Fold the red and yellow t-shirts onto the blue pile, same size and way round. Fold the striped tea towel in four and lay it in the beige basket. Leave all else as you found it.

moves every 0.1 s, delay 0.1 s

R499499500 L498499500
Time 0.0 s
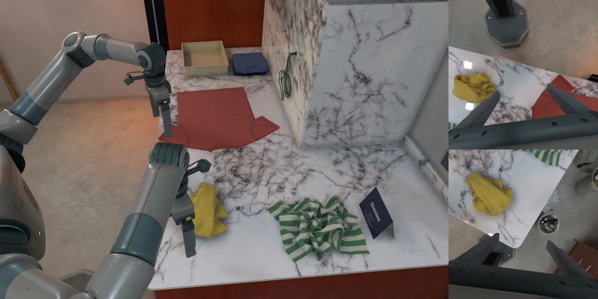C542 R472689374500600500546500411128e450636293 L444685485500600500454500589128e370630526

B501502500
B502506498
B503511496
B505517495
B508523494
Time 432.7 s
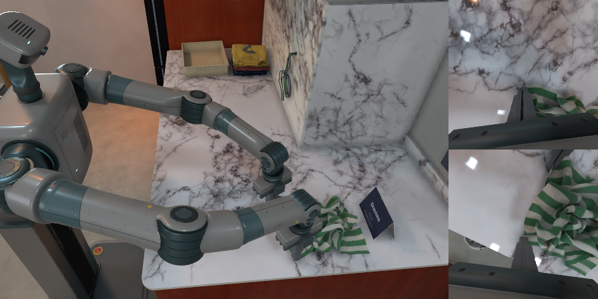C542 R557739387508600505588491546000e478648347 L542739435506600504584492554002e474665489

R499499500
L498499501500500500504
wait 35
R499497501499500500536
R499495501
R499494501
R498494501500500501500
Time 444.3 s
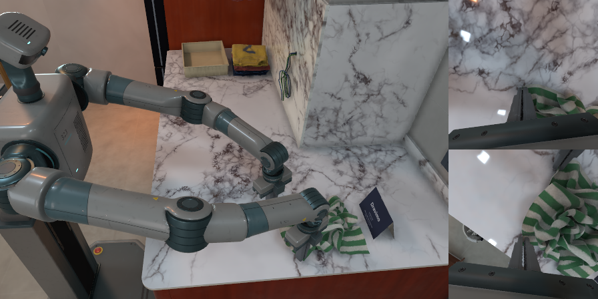C542 R561739388504600503580494560031e480651355 L542739435506600504584492554002e474665489

R499492501499494501500
R501495503498492502500
R502497504498491502500
R504498507498490502500
R505498507498491502500
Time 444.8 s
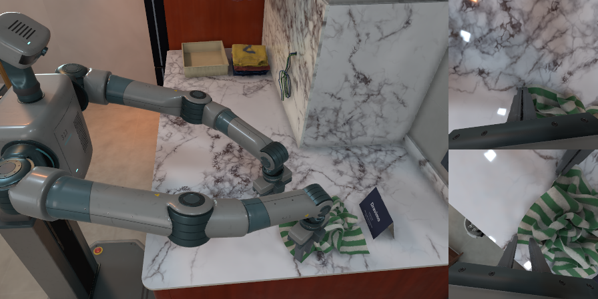C542 R562737388502600502573498569030e481651361 L542739435506600504584492554002e474665489

R505498507498492501500
R503498506499494501500
R500499504499496500500
hold
hold
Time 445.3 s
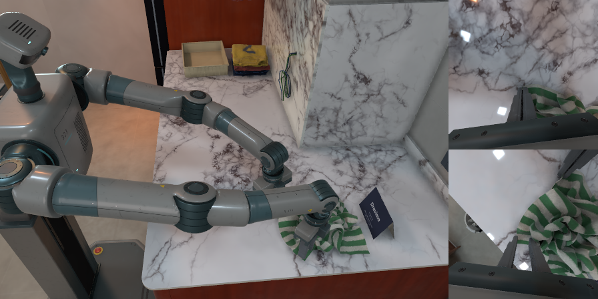C542 R564737391500600500566500575030e482654370 L542739435506600504584492554002e474665489

hold
hold
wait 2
R496497500
hold
hold
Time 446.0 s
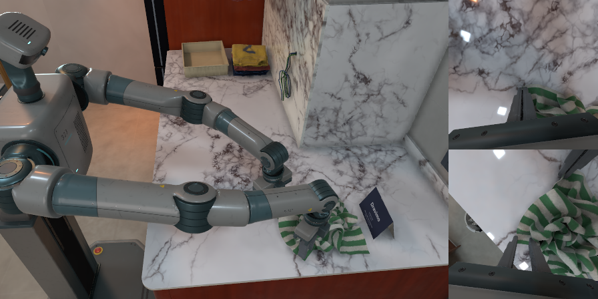C542 R564737390500600500566500575030e482654369 L542739435506600504584492554002e474665489

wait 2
R497501501
R496503500
R496504500
R497504500
R497504501
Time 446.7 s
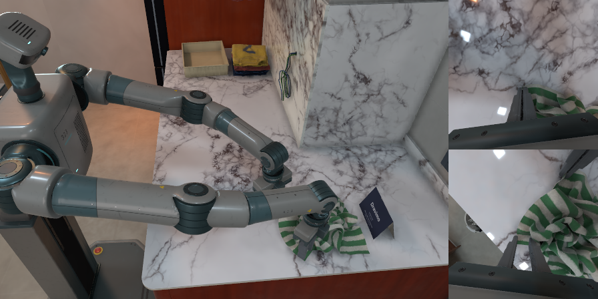C542 R564738390500600500566500575030e482654369 L542739435506600504584492554002e474665489

R497504501
hold
hold
hold
R496501501500500500494
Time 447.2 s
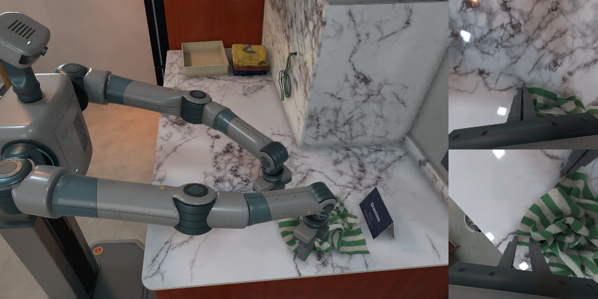C542 R564739390500600500566499575030e482655369 L542739435506600504584492554002e474665489

hold
R496501500499500501494
hold
R496501500499500501494
R496501500500500500500
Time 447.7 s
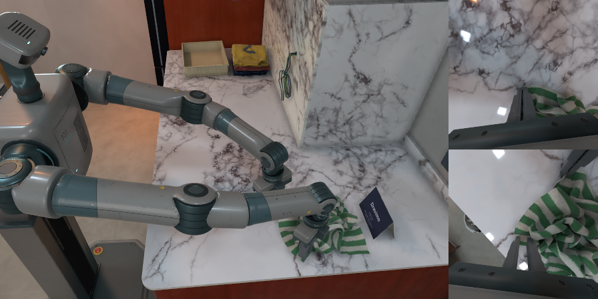C542 R564739390500600500567500575012e482655370 L542739435506600504584492554002e474665489

R496501500500500500496
hold
R496501500499500500497
hold
hold
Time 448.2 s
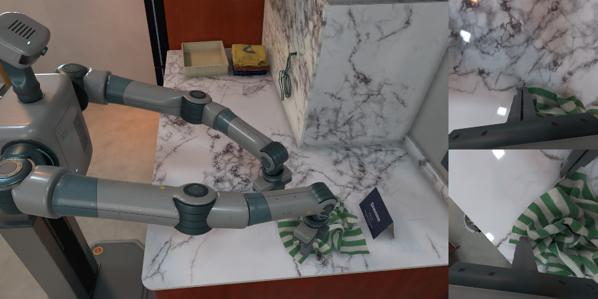C542 R564739390500600500567500575000e482655369 L542739435506600504584492554002e474665489

hold
R493501499500501500500
R489501498500503500500
R483501496500506500500
R478501494500508501500e496492474
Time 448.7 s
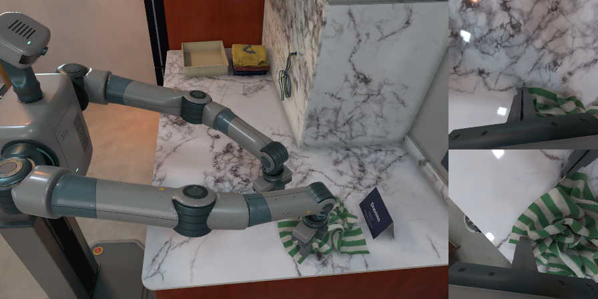C542 R563739390501600500568499573000e481653363 L542739435506600504584492554002e474665489

R475501493500509501500e495490472
R475501494500509501500
R478500495500508501500
R482500496500506501500
R488501498
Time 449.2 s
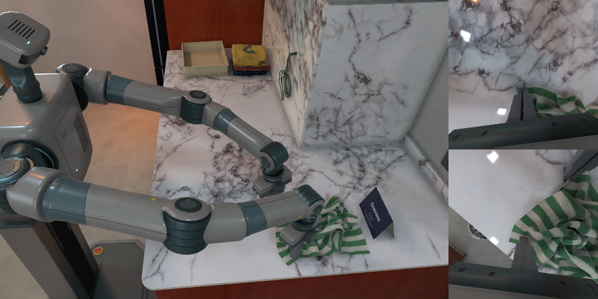C542 R554739387501600500577499564000e479648351 L542739435506600504584492554002e474665489

hold
hold
hold
hold
R497495500
R497489500
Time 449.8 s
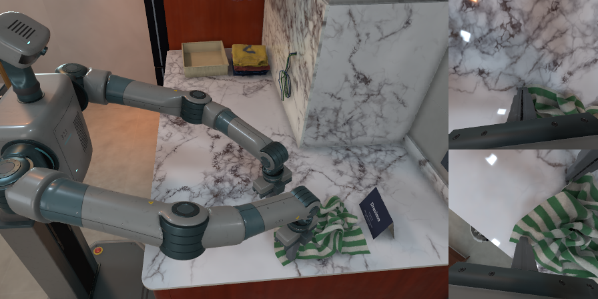C542 R552739387500600500578500563000e478648349 L542739435506600504584492554002e474665489

R494486497
R491487495
hold
R495495498
hold
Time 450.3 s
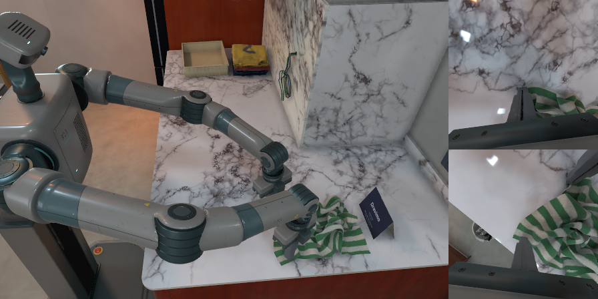C542 R550735385500600500578500563000e477645346 L542739435506600504584492554002e474665489

hold
R498499501
hold
R498499501500500500540
hold
hold
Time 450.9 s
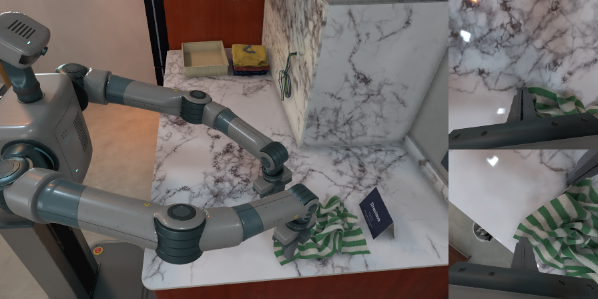C542 R550735385500600500578500563030e477645345 L542739435506600504584492554002e474665489

hold
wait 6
R500498500
R501499500
hold
R499499501
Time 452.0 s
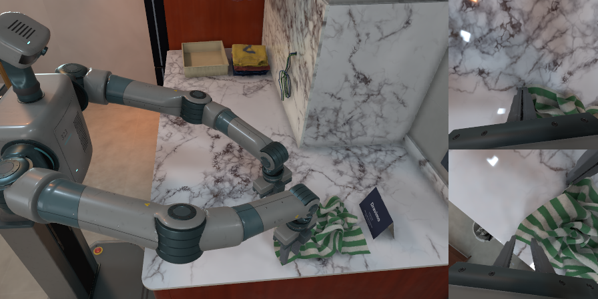C542 R551735385500600500578500563040e477645346 L542739435506600504584492554002e474665489

hold
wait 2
R497498500500502499467
R495499500500503499500
R492499500500505499500
R489500500500506500500
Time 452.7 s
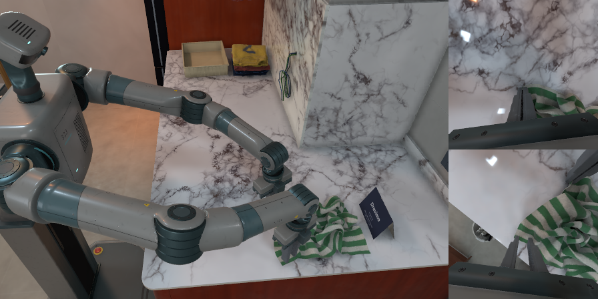C542 R550735385501600500579499561004e477645344 L542739435506600504584492554002e474665489

R489500499500508500500e499497497
R490501499500508500500
R492501500500508499500
R494502500501508499500
R495503500501508500500
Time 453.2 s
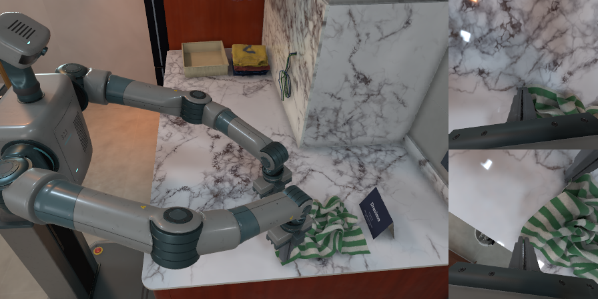C542 R546736384501600500585499552004e475643341 L542739435506600504584492554002e474665489

R497504500501507500500
R498507501
R498508501
R498507501
R498503501
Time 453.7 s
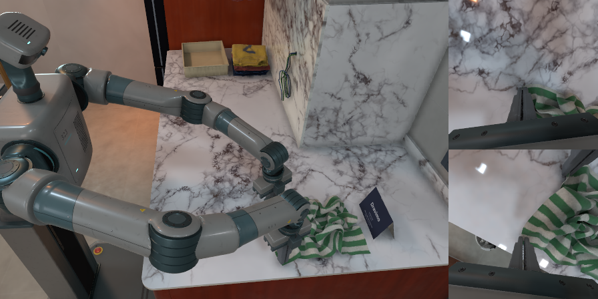C542 R546739384501600501589498545004e475645340 L542739435506600504584492554002e474665489

hold
hold
R495500501499502500500
R490500501499504500500
R484500501500506500500
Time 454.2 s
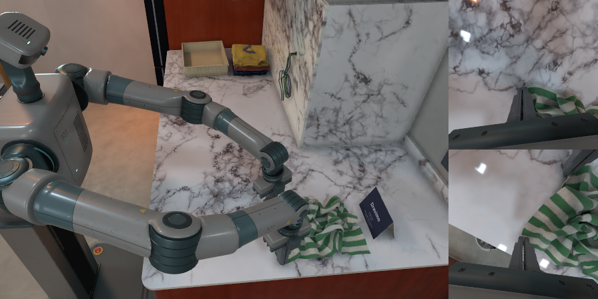C542 R545740384502600501590498544004e475644340 L542739435506600504584492554002e474665489

R479500500500507500500
R476500499500509500500
R475500500500509500500e494493488
R475500500500509500500
R475500500500509501500
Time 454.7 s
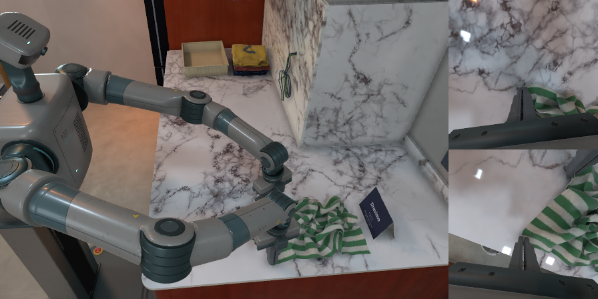C542 R536740384502600501595498533004e472641333 L542739435506600504584492554002e474665489

R475500500500510501500
R475500500500510501500
R478500500500508500500
R483500500500506500500
R489500500
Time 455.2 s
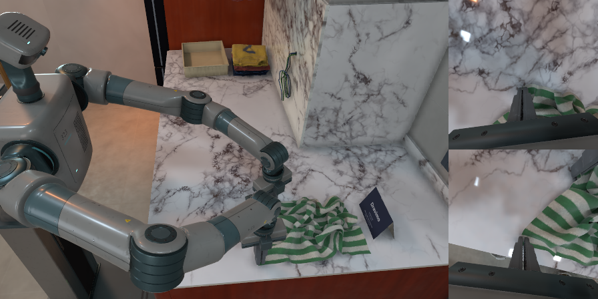C542 R527740384502600501598497520004e469639328 L542739435506600504584492554002e474665489

R494500501
hold
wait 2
R498496501
R499492501
R500488501
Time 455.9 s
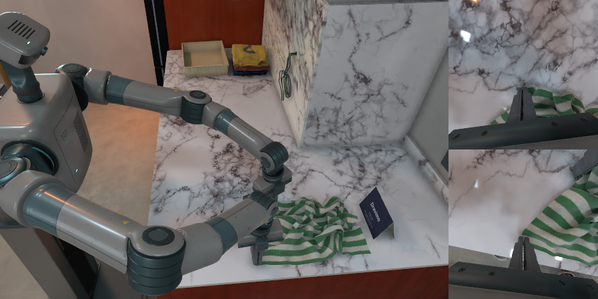C542 R526739384502600501598498519004e468639327 L542739435506600504584492554002e474665489

R501487501
R503488502
R505489503
hold
hold
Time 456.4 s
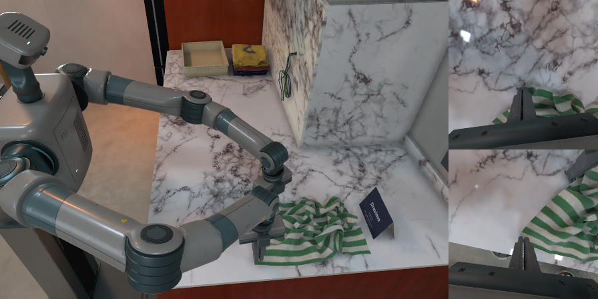C542 R527735384502600501598498519004e469637328 L542739435506600504584492554002e474665489

hold
hold
R499498501500500500530
hold
hold
R499499501
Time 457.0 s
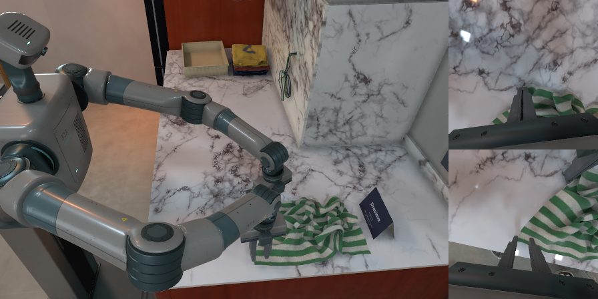C542 R528734384502600501598498519034e469637328 L542739435506600504584492554002e474665489

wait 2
R500499500499502500500
R502500500499505500500
R504502500500508501500e505501509
R504504500500510501500e506503510
R504506500500511501500
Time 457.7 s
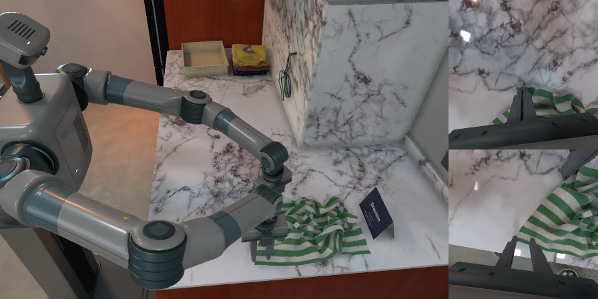C542 R529735384501600500599499511034e470637329 L542739435506600504584492554002e474665489

R503508501500511501500
R501510501500509500500
R500510501
R499507501
R499504501500501500500
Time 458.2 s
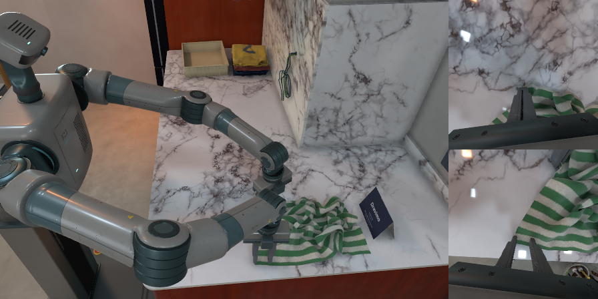C542 R530739384500600500600500500034e471639331 L542739435506600504584492554002e474665489

hold
hold
hold
R499500501500500500497
hold
R499500501500500500497
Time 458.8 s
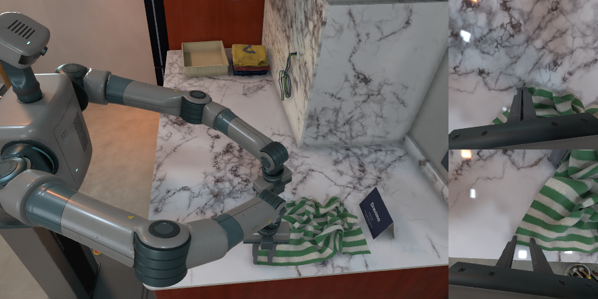C542 R530740384500600500600500499031e471640331 L542739435506600504584492554002e474665489

hold
R498500501499500500497
hold
R498500501500499500497
hold
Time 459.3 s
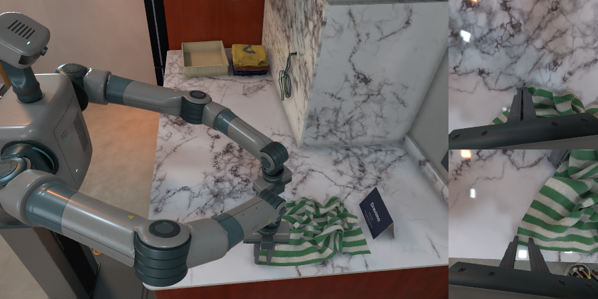C542 R530740384500600500600500499024e471639331 L542739435506600504584492554002e474665489

R498500500500500500497
hold
R499500501500500500497
R499500501
R499500501500500500497
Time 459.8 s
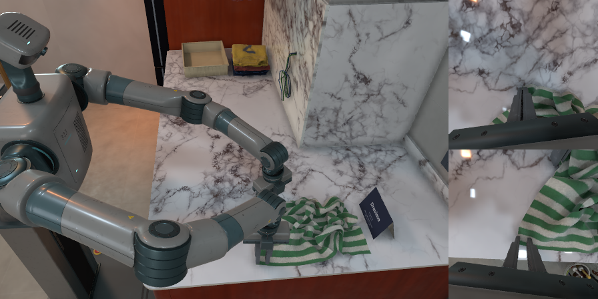C542 R530740384500600500600500500019e471640331 L542739435506600504584492554002e474665489

hold
R498500501500500500497
hold
R499500501500500500497
hold
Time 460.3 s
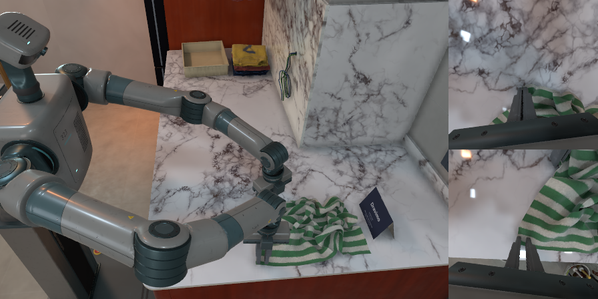C542 R530740384500600500600500499011e471640331 L542739435506600504584492554002e474665489

R499500501500500500497
hold
R498500500500500500497
hold
hold
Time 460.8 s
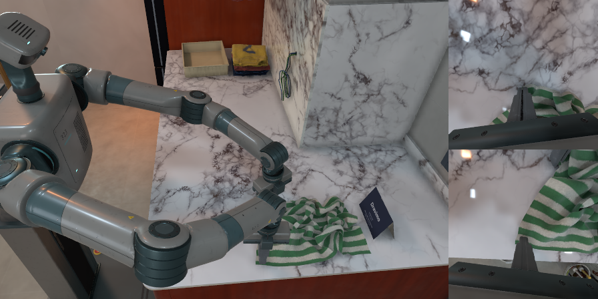C542 R530740384500600500600500499000e471640331 L542739435506600504584492554002e474665489

R499500501
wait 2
R499497501
R499494501
R499491501
R500489501500500499500
R501489501
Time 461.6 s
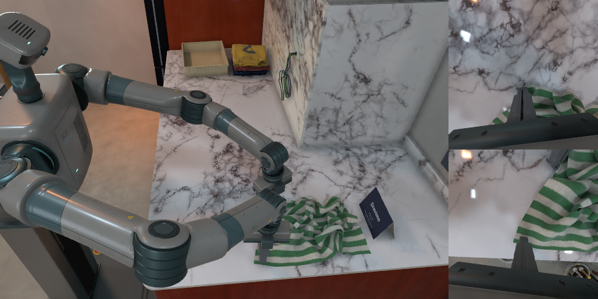C542 R530738384500600500600500499000e470639331 L542739435506600504584492554002e474665489

R502489501499500498500
hold
hold
hold
hold
R499498501500500500540
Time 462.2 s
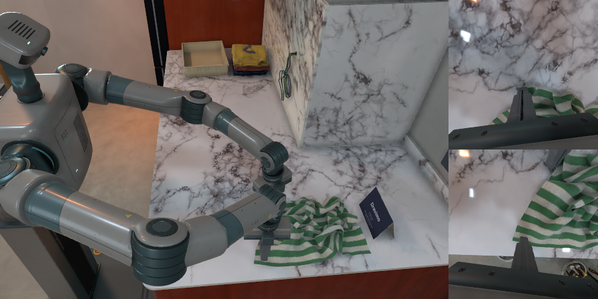C542 R531735384502600500600498499000e470637330 L542739435506600504584492554002e474665489

R499498501500500500540
R499498501500500500539
hold
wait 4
R498501501500500500504
R497502501
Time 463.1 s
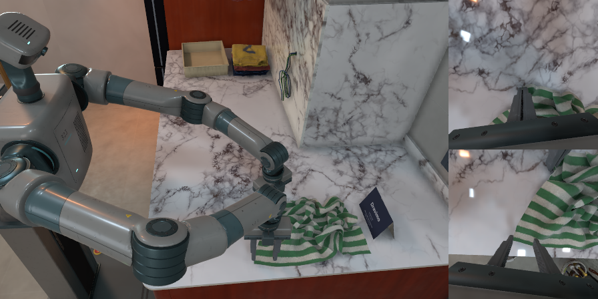C542 R531735384502600500600498499054e470637330 L542739435506600504584492554002e474665489

R496505502500501500500
R496506502
R496508502e503503505
R498508501e503504505
R499507501
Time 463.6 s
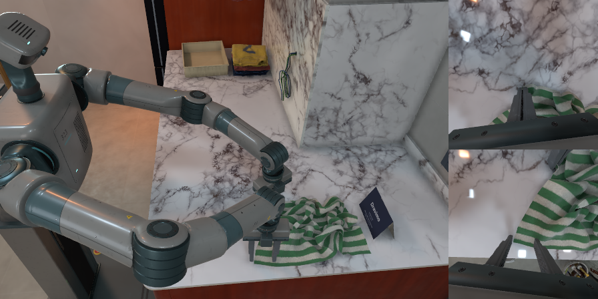C542 R530738384501600500600499498058e471638331 L542739435506600504584492554002e474665489

R499505501
R498503501
hold
hold
R499500501500501500497
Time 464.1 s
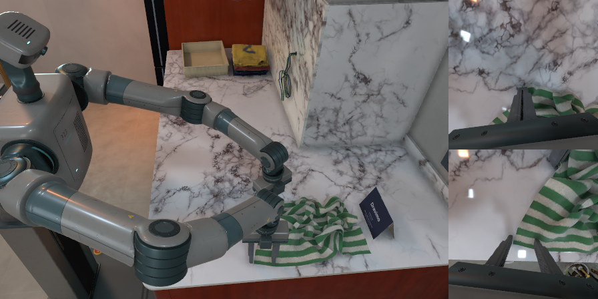C542 R530740385502600500600498498058e471639331 L542739435506600504584492554002e474665489

hold
R499500500500500500497
hold
R498500500500500500497
hold
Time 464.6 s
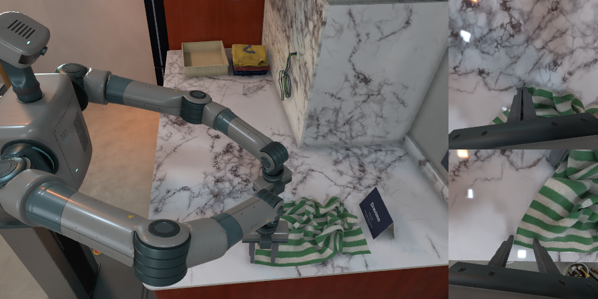C542 R530740385502600500600498498049e471639331 L542739435506600504584492554002e474665489

R498500501500500500497
hold
R499500501500500501497
hold
R499500501500500501497
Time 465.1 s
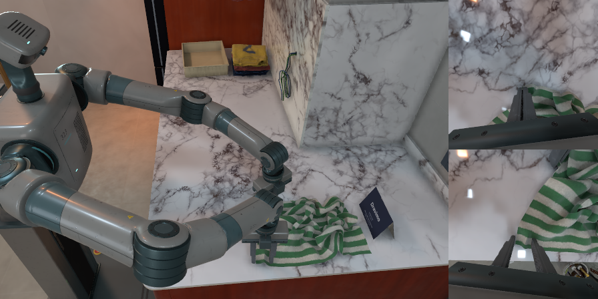C542 R530740385502600500600498498044e471639331 L542739435506600504584492554002e474665489

R499500501500500500500
R498500501500500500497
hold
hold
hold
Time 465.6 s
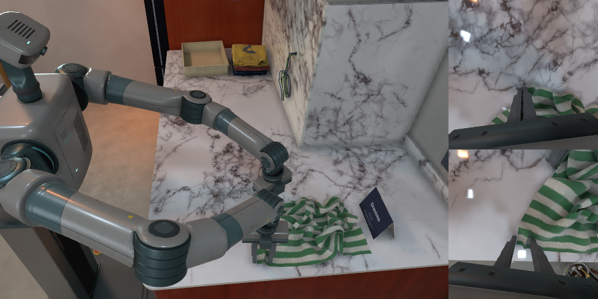C542 R530740385502600500600498498038e471639331 L542739435506600504584492554002e474665489

R498500500500500500494
hold
R499500500500500500494
hold
R499500501500500500494
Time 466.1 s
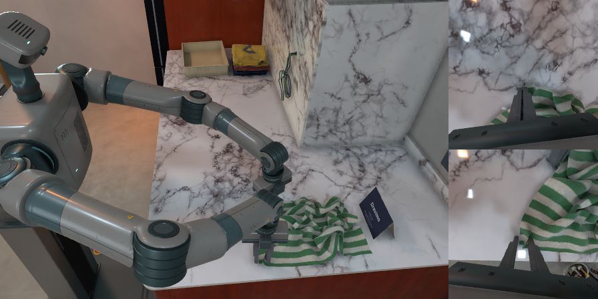C542 R530740385502600500600498498026e470639331 L542739435506600504584492554002e474665489

hold
R498500501500500500494
hold
R499500501500500500494
hold
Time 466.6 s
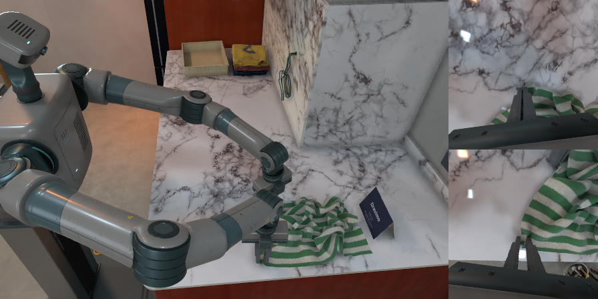C542 R530740385502600500600498498015e470639330 L542739435506600504584492554002e474665489

hold
hold
R499501501500500501495
hold
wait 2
R499499500500500500490 L498499501499500500490
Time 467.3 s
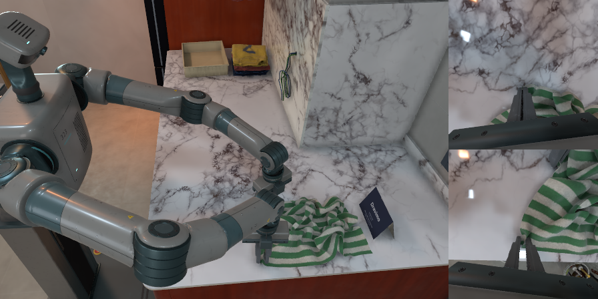C542 R530740385502600500600498498014e471639331 L542739435506600504584492554002e474665489

R499498500 L498498501
R498496501499500500493 L499497501
R498494501499500500493 L498496501
R498493501500500500495 L498494501
R499493501 L498494501
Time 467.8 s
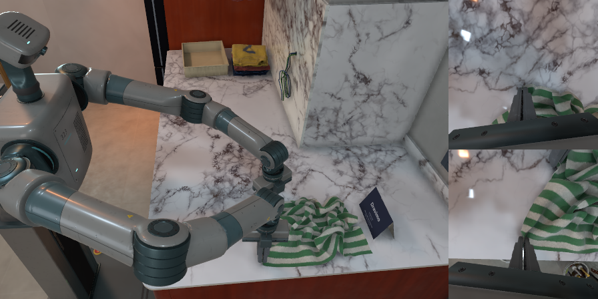C542 R530738384501600500600499498004e470638331 L542739435506600504584493554002e474665490

R499491501 L498493501
R499491501 L497492501
R499491501 L496491501e502494496
R499492501 L496490501e502492497
R499493501 L497491501
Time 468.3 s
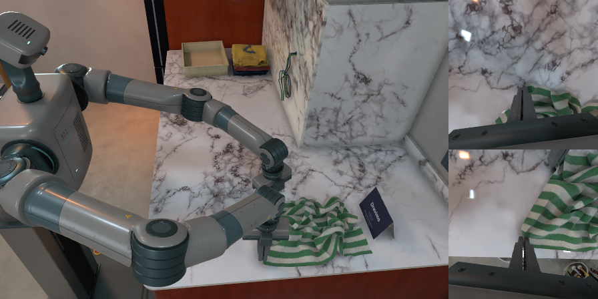C542 R530735385502600500600498498004e470637330 L541736435506600504584493554002e474663491

R499495501 L497492501
R499496501
hold
hold
hold
R498497501500500498500 L495497504500503499500
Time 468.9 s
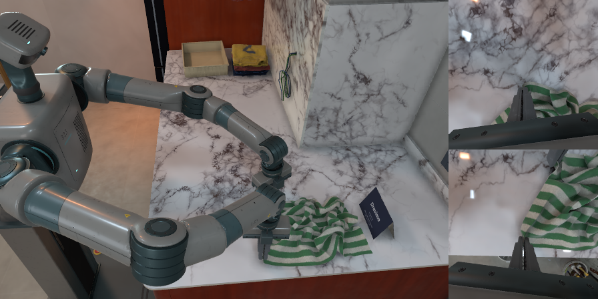C542 R530734385502600500600499498004e470636330 L541734435506600504584493554002e474662491

R498495501500499497500 L492495507500506498500
R498490502501499495500 L487491513500510496500
R498486504502498494500 L483487516499514495500
R497483506503498493500e493491490 L481483519499516495500
R497481507503497493500e493489491 L480481520499517495500
